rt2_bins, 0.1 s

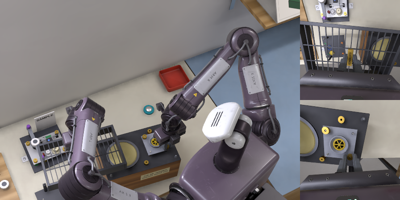R 324 -62 178, 0 0 -100, -22 -98 0, 15. L 485 216 245, 0 0 -100, -41 -91 0, 14. Base. Camera -234 713 1802, 38 -44 -82, -69 -72 7

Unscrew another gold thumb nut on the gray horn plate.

0 128 128 128 128 128 167 255 128 128 128 128 128 128 255 128 128 128
